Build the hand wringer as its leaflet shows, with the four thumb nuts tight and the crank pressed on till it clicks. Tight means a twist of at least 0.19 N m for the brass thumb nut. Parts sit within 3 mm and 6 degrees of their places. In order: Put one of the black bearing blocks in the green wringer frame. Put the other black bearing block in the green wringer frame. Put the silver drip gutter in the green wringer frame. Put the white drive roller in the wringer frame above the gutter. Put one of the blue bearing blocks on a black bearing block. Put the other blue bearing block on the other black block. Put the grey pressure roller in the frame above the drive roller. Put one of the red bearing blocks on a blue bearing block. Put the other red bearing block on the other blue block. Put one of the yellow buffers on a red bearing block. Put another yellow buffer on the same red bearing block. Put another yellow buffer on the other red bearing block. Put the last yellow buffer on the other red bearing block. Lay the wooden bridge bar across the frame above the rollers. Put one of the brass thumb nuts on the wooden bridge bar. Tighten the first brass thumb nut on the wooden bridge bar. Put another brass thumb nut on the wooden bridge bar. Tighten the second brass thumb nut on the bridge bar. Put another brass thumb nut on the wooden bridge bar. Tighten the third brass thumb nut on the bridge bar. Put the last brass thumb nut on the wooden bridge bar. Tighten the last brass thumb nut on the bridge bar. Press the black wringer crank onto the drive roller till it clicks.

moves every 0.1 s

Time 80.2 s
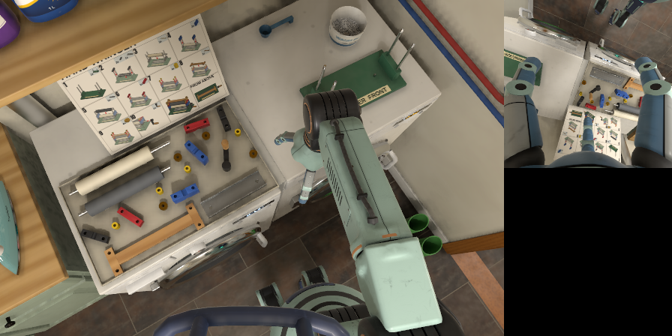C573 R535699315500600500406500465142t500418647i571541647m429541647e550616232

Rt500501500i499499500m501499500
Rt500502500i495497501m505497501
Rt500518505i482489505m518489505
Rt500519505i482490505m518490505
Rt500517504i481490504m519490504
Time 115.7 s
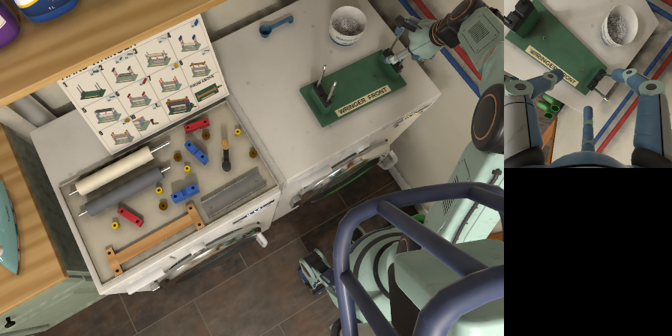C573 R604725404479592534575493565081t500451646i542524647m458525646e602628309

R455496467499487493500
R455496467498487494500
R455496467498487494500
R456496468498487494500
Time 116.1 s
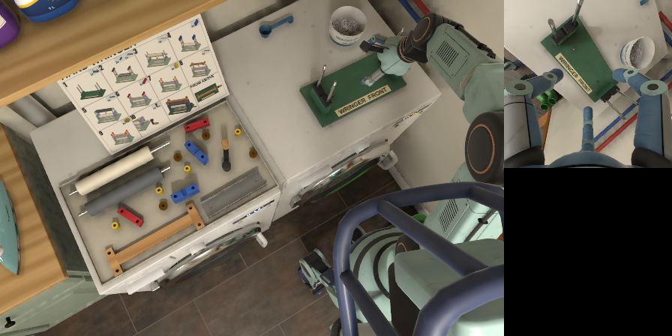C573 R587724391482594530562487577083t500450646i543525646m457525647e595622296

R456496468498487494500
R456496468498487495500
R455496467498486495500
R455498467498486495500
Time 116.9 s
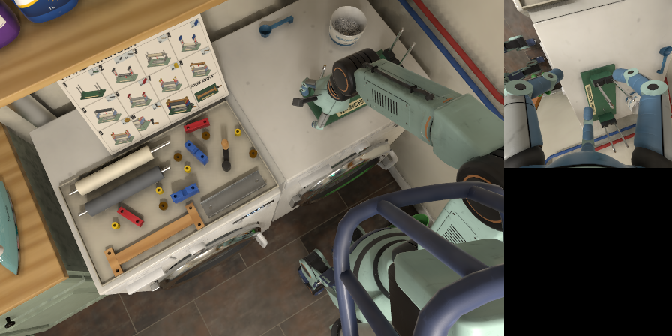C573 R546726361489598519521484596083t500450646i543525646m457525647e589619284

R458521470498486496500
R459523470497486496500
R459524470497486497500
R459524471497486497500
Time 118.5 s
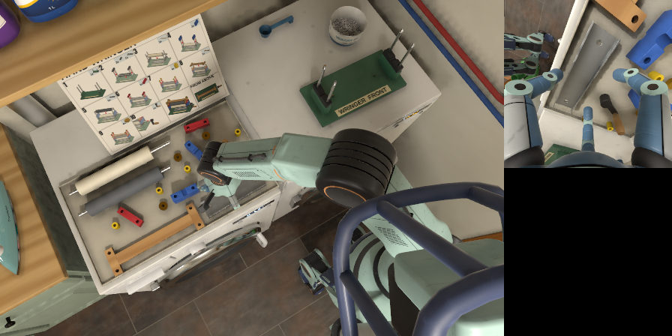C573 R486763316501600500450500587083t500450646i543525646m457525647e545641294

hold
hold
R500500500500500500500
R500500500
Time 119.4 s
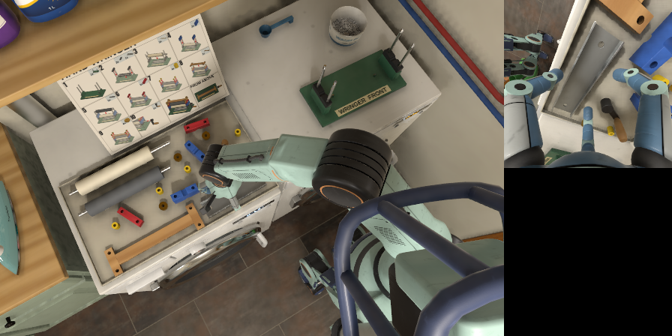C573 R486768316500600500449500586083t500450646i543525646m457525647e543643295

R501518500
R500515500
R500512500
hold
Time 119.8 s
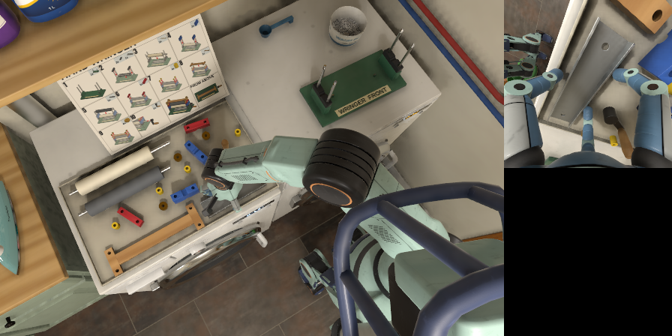C573 R486774316500600500449500586083t500450646i543525646m457525647e540646296

Rt500500501
R500505500501499500500
Rt500499501
R501503500t500499501
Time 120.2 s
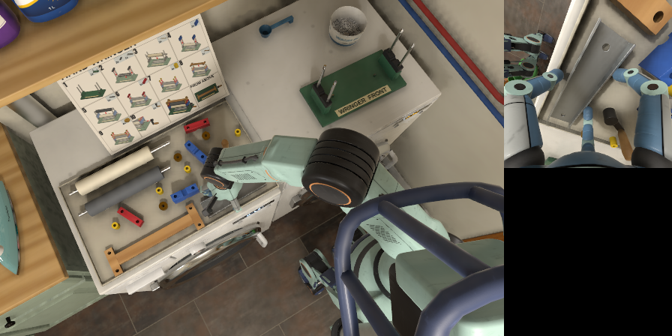C573 R486774316501600499449502586083t500451646i543525646m457525647e540646296

R501493500
R501482500
R500475500
R500476500
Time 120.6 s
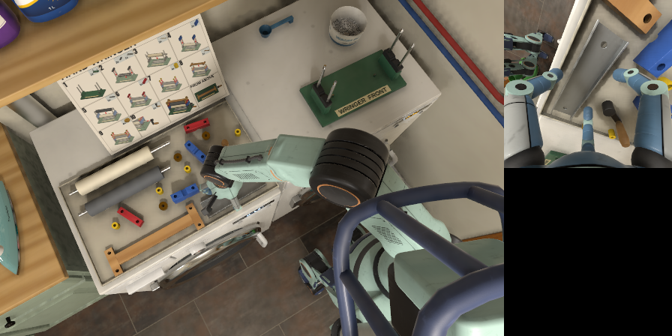C573 R486768316500600500449500586083t500450647i543525646m457525647e543642295

R500486500
hold
hold
hold
hold
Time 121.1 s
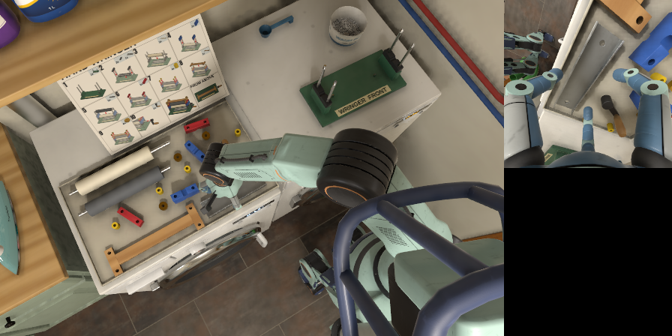C573 R486764316500600500449500586083t500450647i543525646m457525647e545641294

R499509500
R499518501
R500521501500501500500
R500518500
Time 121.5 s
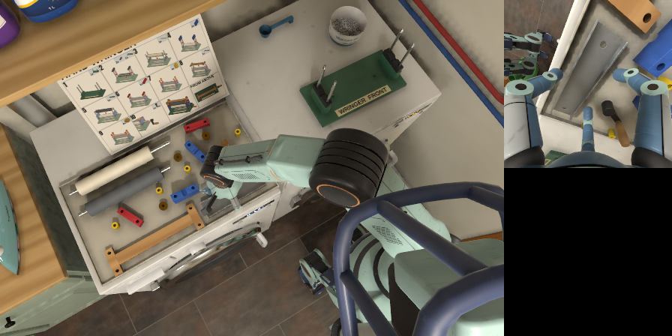C573 R486770316500600500449500586083t500450647i543525646m457525647e542644295

R500514499
R500510500
R500506500
Rt500501500
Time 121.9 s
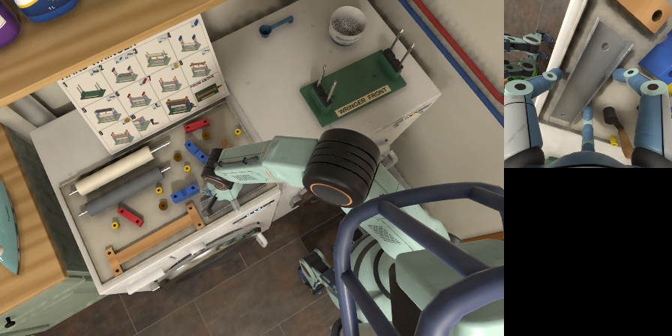C573 R486774316500600500450500586084t500450647i543525646m457525647e540646296

hold
hold
R500504500501500501500t500512500i490494500m510494500
hold
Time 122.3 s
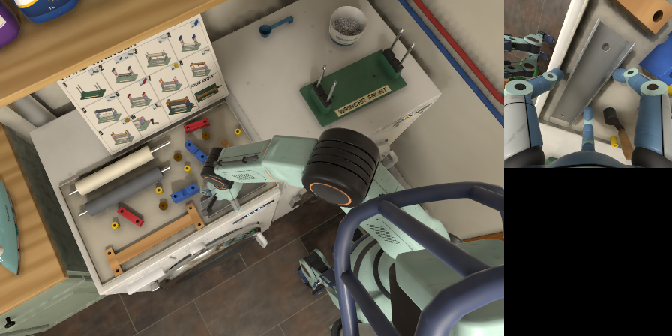C573 R486774316501600499449501586081t500451646i541524646m458525647e540646296

Rt500512500i494496500m510494500
Rt500511500i504502500m504497500
Rt500499500i506503500m504496500
Rt500508498i489493497m509493497
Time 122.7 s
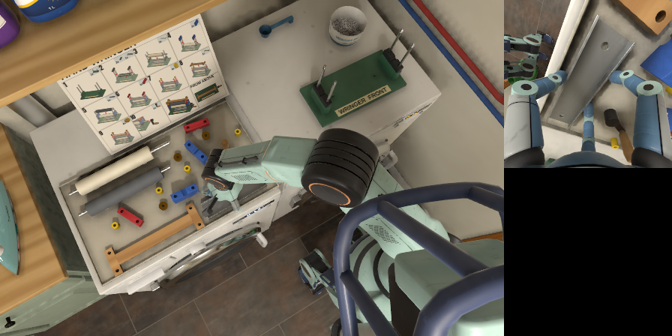C573 R486775316500600499450501586068t500457647i537522647m466522647e540646296

Rt500517496i476486494m520487493
Rt500525493i469482489m527482488
R502492503t500526492i479484491m522483490
R506479507t500528492i487484494m514483493
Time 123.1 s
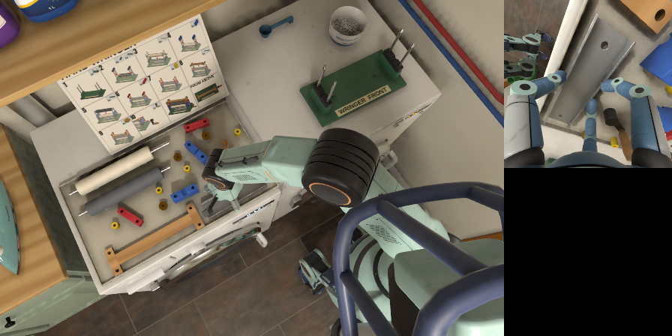C573 R486775316500600500449500586049t500457647i520519643m480519643e540646296

R513469515t500525493i499485498m503484497
R521466524t500522495i504485500m497484499
R526465531t500520496i507486500m494485500
R528467533t500518496i509488500m491486500
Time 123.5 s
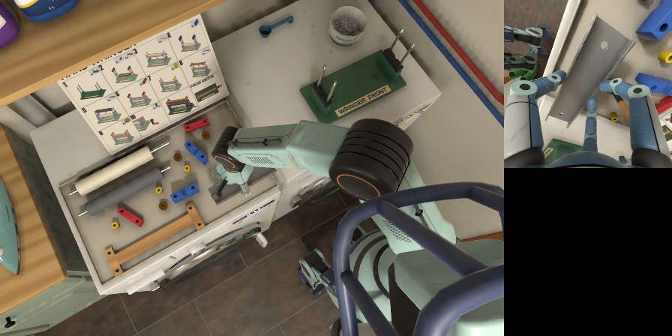C573 R495760326499600500449500586047t500456647i518517644m482518643e551637297

R528469533500501499500t500517496i509490500m491489500
R528470533i509491501m491490501
R528469533t500519496i505488500m495488500
R529469533t500526493i499484497m502484496
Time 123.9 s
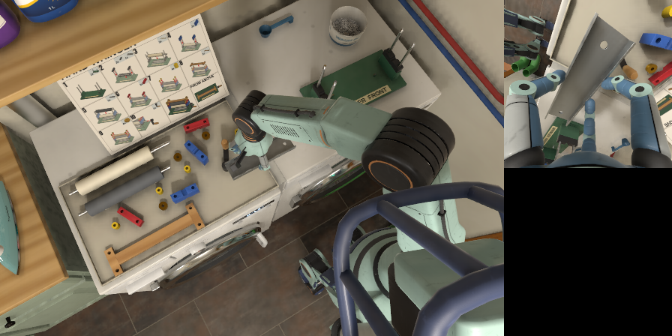C573 R507746340499600500450500587052t500455647i523517645m478517645e563631298

R529469534t500525494m503483496
R528470533500501500500t500524494i488490494m511489494
R528470533m510490494
R528470533i490490495m509490495
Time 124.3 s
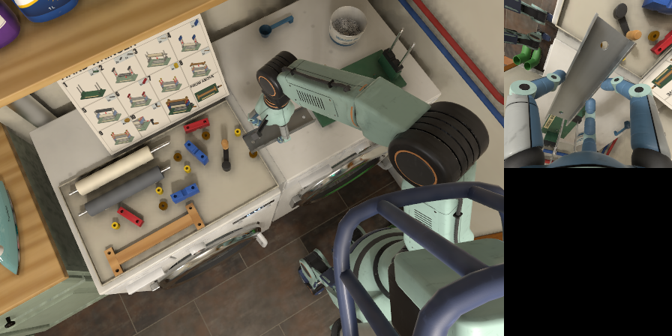C573 R519733355499600499451500587049t500456647i521518644m480518644e571628299

R527469534t500522495i493489496
R528469534t500520495i495489496m506488496
R528470533t500520496i495489497m505488497
R529470533501501499500t500519496i496489497
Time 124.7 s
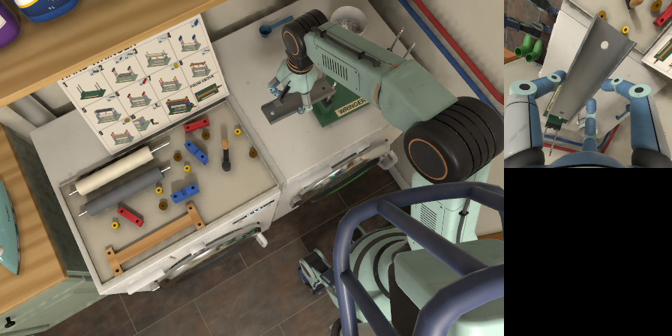C573 R532720370499600499451500587049t500456647i520518644m480518644e577627301

R531473533m504488497
R535478533i497489498
R539484531
R543489529
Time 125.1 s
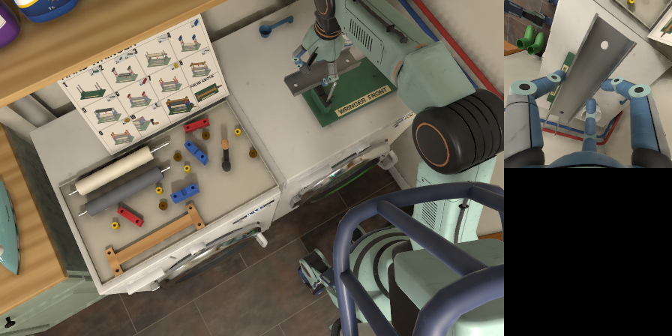C573 R545711382499600500452500588050t500456647i521518644m479518644e581628305

R546494527500501499500m504488497
R546498525
R546501525
R546505524
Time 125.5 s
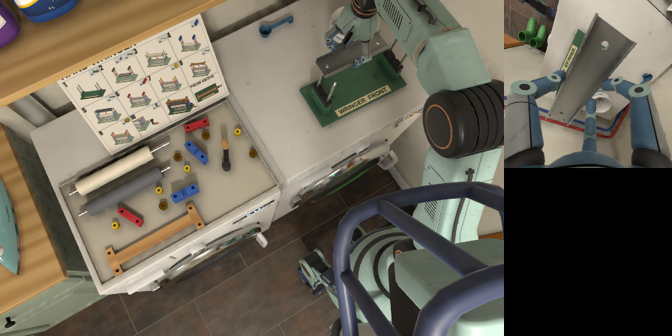C573 R567709395499600499452500588050t500456647i521518644m479518644e586631312

R542514523
R534527520500501500500
R522540514t500518496i498489498m503488497
R509548508
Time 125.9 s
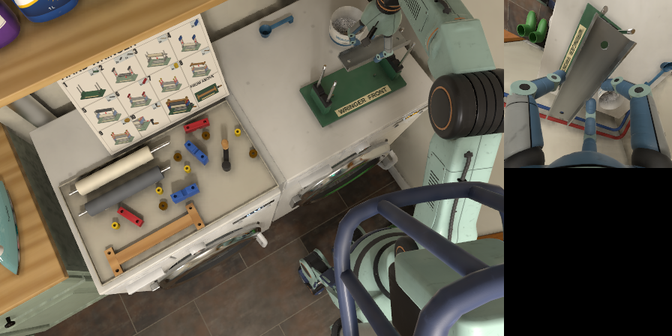C573 R582720404499600499453501588050t500456647i521518644m479518644e590636320

R501552504
R498553503501501499500
R498553503
R498552502t500519496i497488497m503487497
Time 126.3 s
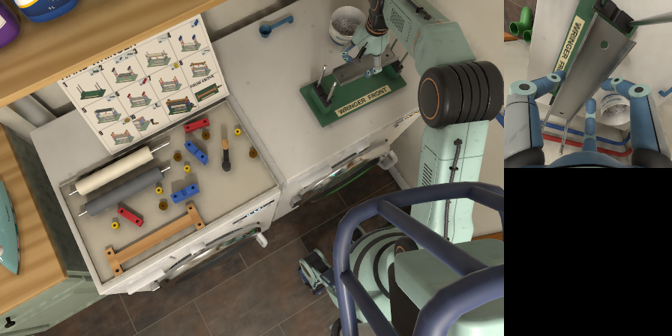C573 R582743406500600499454500589050t500455647i521518644m479518644e589642328

R498548502
R498543502
R498535501
R499525501
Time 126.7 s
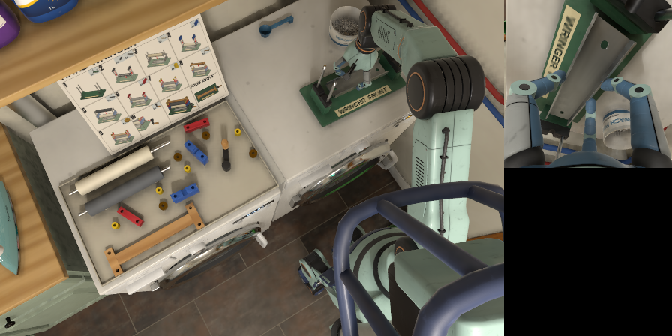C573 R581762406500600499454500589050t500455647i521517644m479518644e588650335

R500516500
R500507500
hold
hold
hold
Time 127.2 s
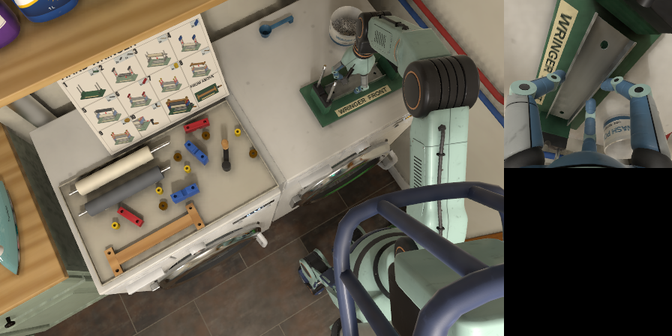C573 R581766406500600500454500589050t500455647i521517644m479518644e588652336

hold
R501503500501500497500
R501506500502500495500
R501506500502500496500
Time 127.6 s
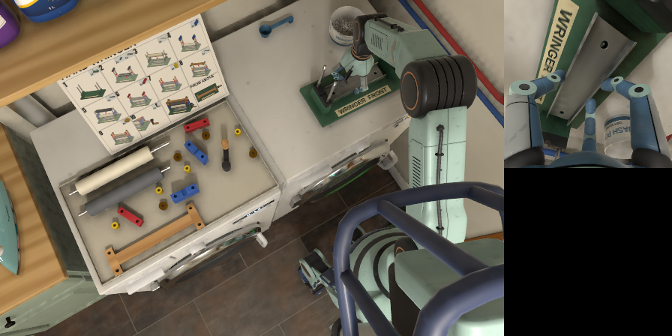C573 R582768407503600501454500589050t500455647i521517644m479518644e587653336

R501505499t500520496i498488498m503487497
R500506499501500499500
R500507500
R500507500
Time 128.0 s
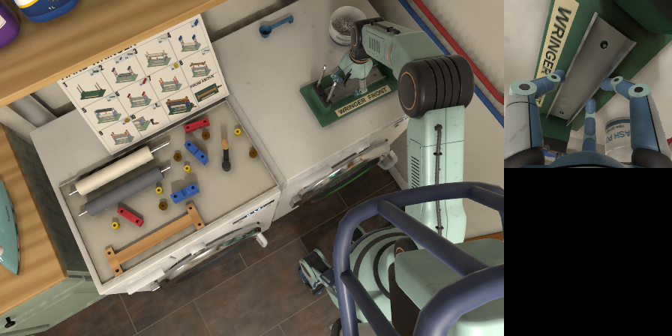C573 R582771406505600503454500589050t500455647i521517644m479518644e586653337

R500506500
hold
Ri499488498m502487497
R500500500
hold
Rt500515497i497495498m503494498
Rt500505499i500497499m500497499
Rt500499500i501500500m499500500
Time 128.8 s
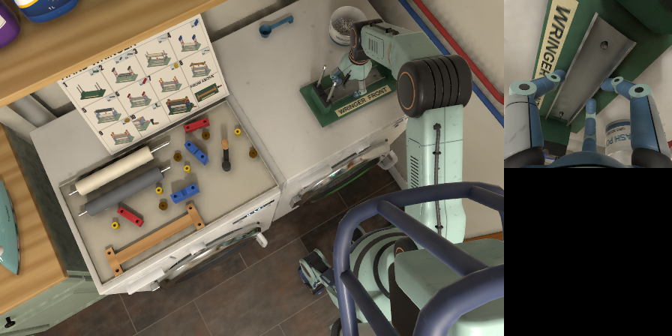C573 R582772406505600503454500589051t500455647i521518644m479518644e586654338

Rt500497500i503501500m497501500
Rt500495500i505502500m495502500
Rt500488500i521508502m479508502
Rt500491500i521507502m479507502
Rt500498499i515505501m485505501
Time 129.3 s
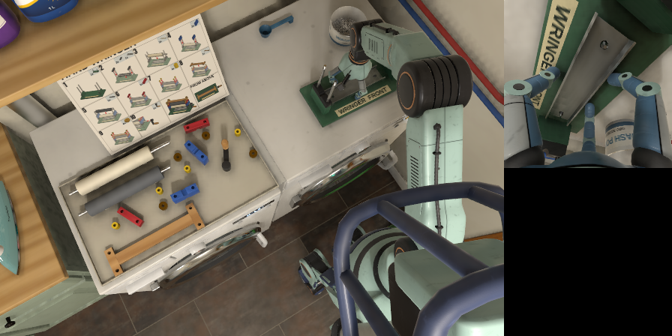C573 R582772406505600503454500589081t500443647i537524646m463524646e586654338

R500499500t500506499i506501500m494501500
R500492500t500506500
R500483500
R500478500
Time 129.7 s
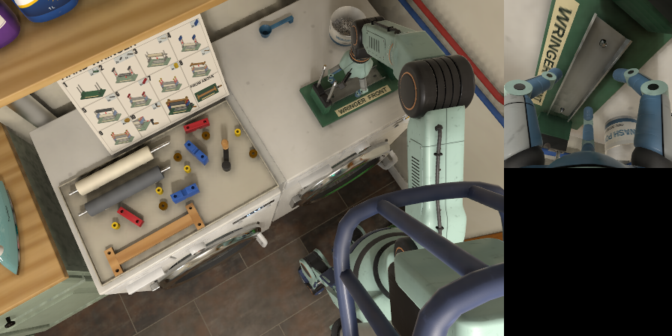C573 R582769406505600503454500589084t500449647i543525646m457525646e586652336

R500477500
R500485500
hold
hold
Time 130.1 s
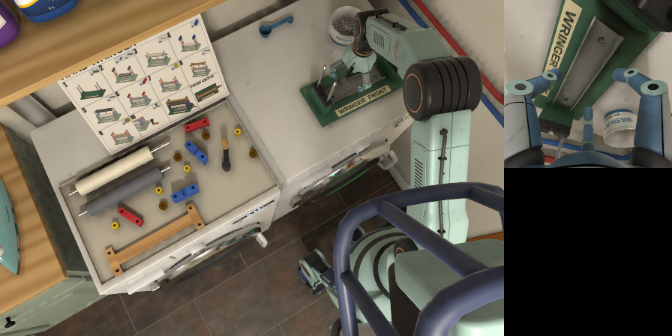C573 R582762406505600503454500589084t500449647i543525646m457525646e587649334

hold
R507497486t500505500i496497500m504497500
R514494472
R520491461500499501500t500505500i496498500
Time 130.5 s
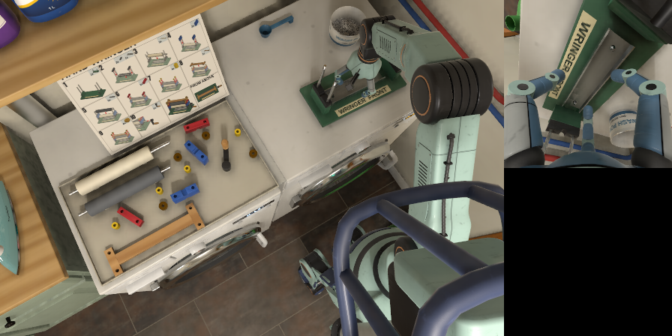C573 R586761399505600503453500588076t500454647i540523646m460523646e588645330

R520491455500499501500t500505499i493496499m507496499
R511491452500500501500t500501500i499500500m501500500
R499492451500500501500
R483495455i502501501m498501501
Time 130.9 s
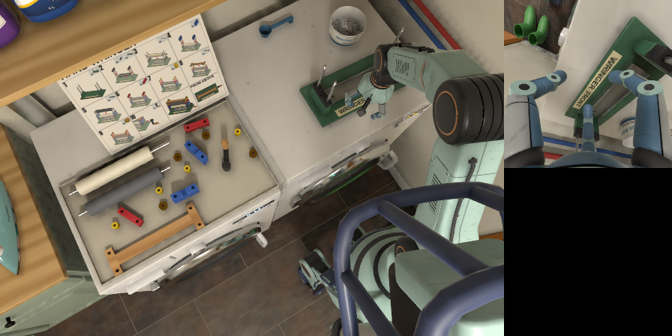C573 R589757378503600505453498588072t500455647i538522646m462522646e590633316

R469497461499499501500
R461499466
R458499469500500501500
R456499472500500501500
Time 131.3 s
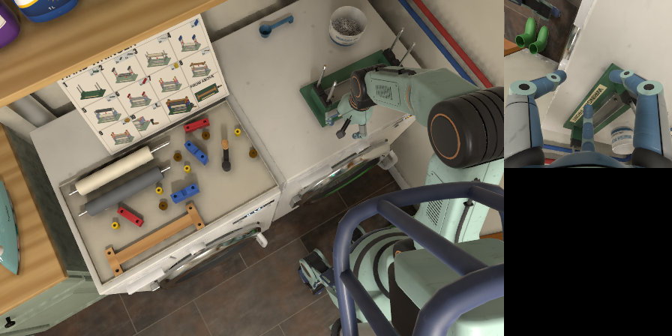C573 R572756363502600505452497588073t500455647i539522647m462522647e586628306

R454499474
R451500482500499502500
R449500491
R448500501
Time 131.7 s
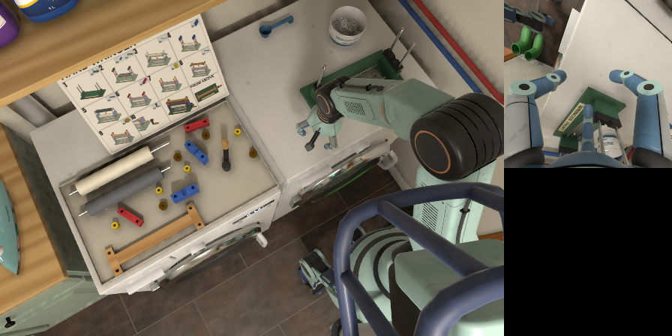C573 R553756356501600506451496587073t500455647i539522647m462522647e579627302

R448500509
R448501514500499502500
R450501515
R450500516501500502500
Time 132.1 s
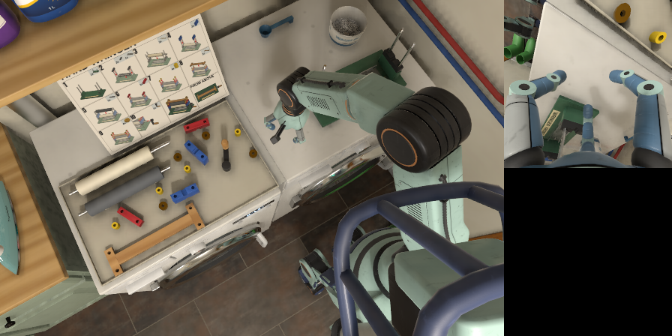C573 R528756362500600505451495587073t500455647i539522647m462522647e569633308

R449500516501500502500
R449500516
R450500515500499502500
R450500515
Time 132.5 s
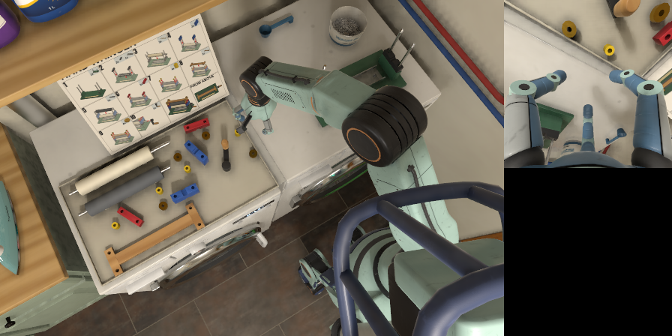C573 R506756369499600506450494587073t500455647i539522647m462522647e558642313

R450501516501499502500
R451501515
R454500514501500502500
R462500512501500502500
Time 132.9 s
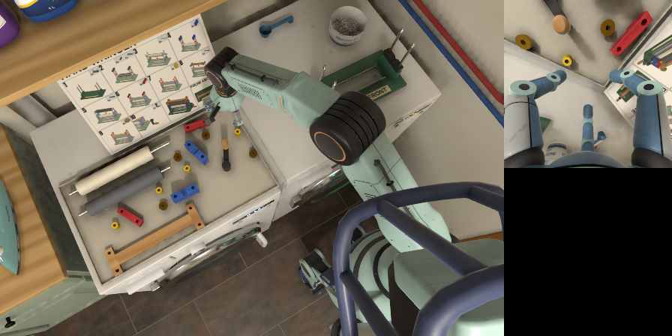C573 R485756375497600506450493586073t500455647i539522647m462522647e546655317

R471501509
R485500505
R495500502
hold
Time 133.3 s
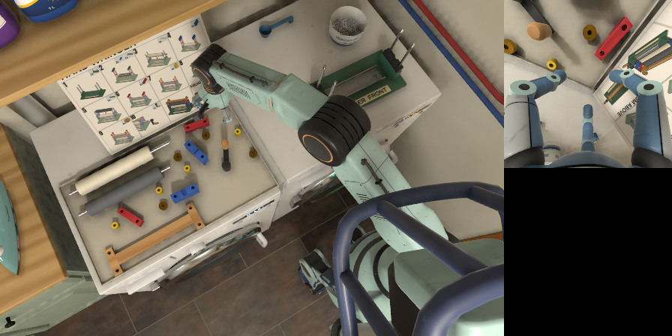C573 R479757377496600507450492586073t500455647i539522647m462522647e542662319

hold
B500501500
B500504500
B500507500
B501511500
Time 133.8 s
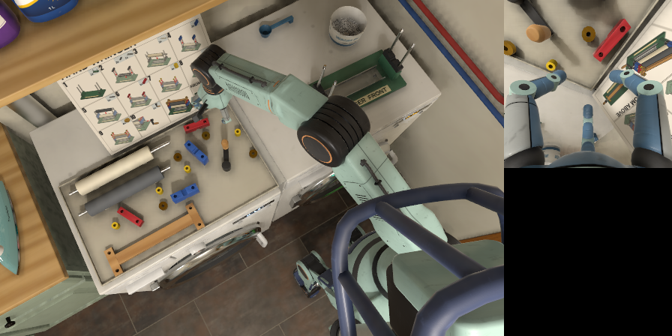C573 R478756376496600507450492586073t500455647i539522647m462522647e541662318

B501514500
B501517500
B500521500
B500524500
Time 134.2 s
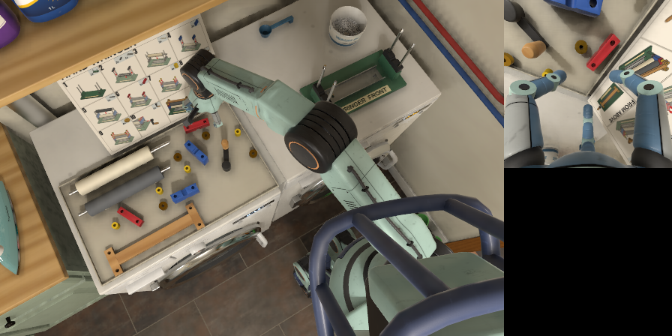C573 R472756373496600507450492586073t500455647i539522647m462522647e534661315

B501527501
B502529501
B501531500
B501533500
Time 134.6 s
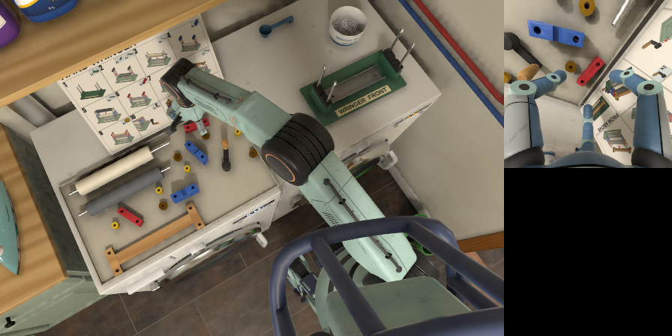C573 R460757367496600507450492586073t500455647i539522647m462522647e523661309

B501535500
B502537500
B502538500
B501538501
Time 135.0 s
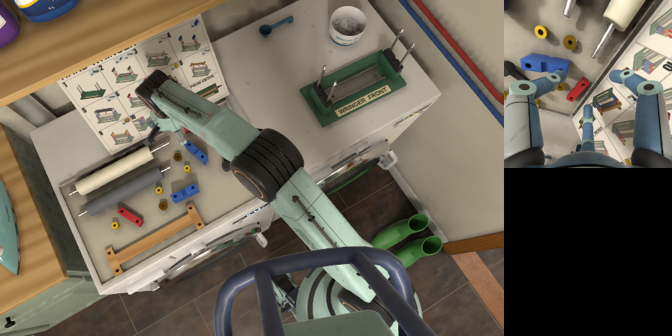C573 R446757359496600507450492586073t500455647i539522647m462522647e509661301

B501538501
B501538500
R500500500 B502539500
B502538500
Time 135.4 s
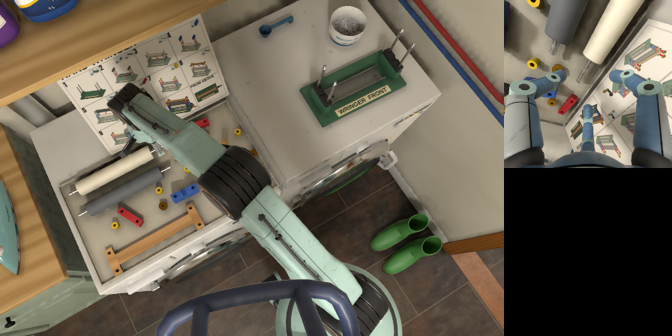C573 R432756351496600507450492586073t500455647i539522647m462522647e494661293

B501537500
B501535500
B501534501
B501532501
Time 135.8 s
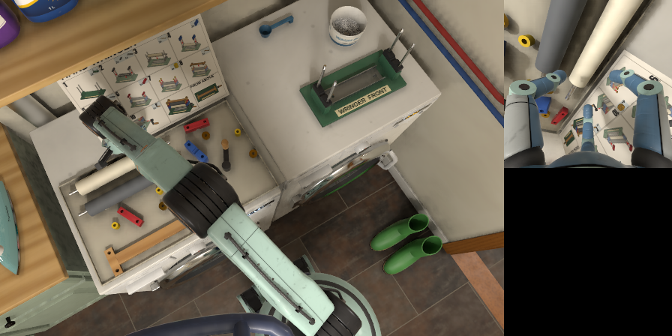C573 R419756344496600507450492586073t500455647i539522647m462522647e481661285

B501530500
B501527500
B501524500
B501521500
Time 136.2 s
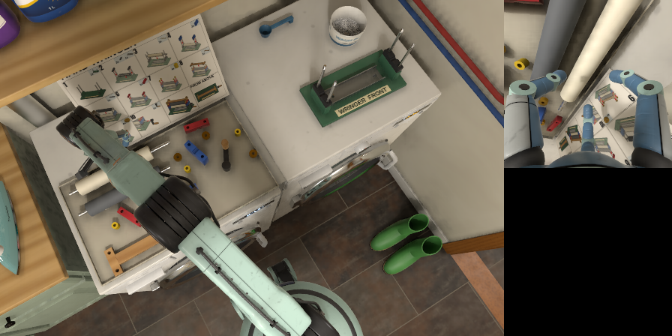C573 R408757338496600507450492586073t500455647i539522647m462522647e470661279

B501518500
B501515500
B500511500
B500508500
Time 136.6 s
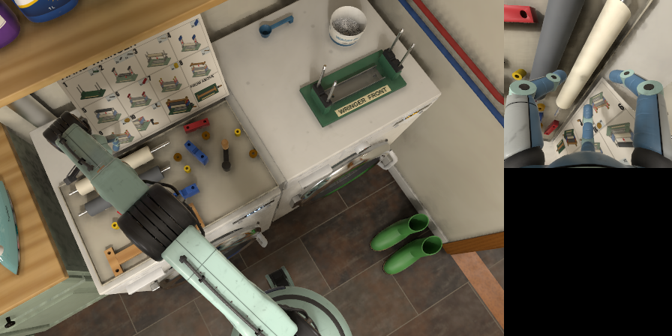C573 R401757335496600507450492586073t500455647i539522647m462522647e464661276

hold
hold
hold
hold
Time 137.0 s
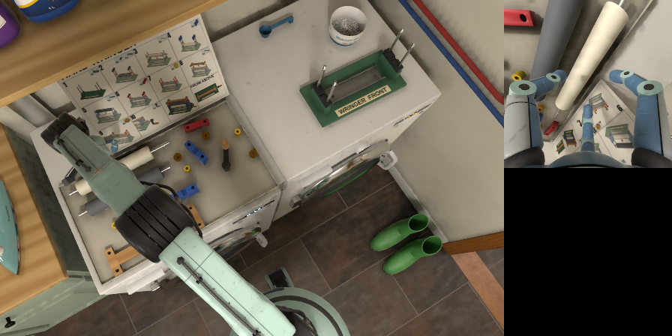C573 R400757334496600507450492586073t500455647i539522647m462522647e463661276

hold
hold
R501504502
R502507503
